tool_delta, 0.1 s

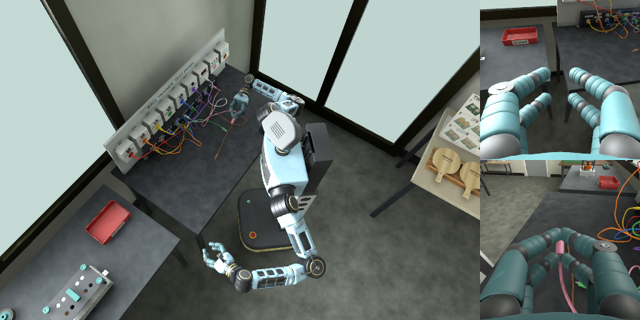R 9 1565 1076, -37 29 -88, -92 0 39, 0, tips 19 -4 130, 19 5 131, -19 7 131, -19 -9 131. L -93 1477 307, -65 42 63, 69 0 72, 21, tips 19 19 131, 19 -19 131, -19 -19 131, -19 19 131. Base. Camera 1731, 2 89 45, 100 -3 0

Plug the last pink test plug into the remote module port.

R504513468474500508501t500520487i500468477m500468478r500534477 L500500500500500500501t500500500i500500500m500500500r500500500 B500500500
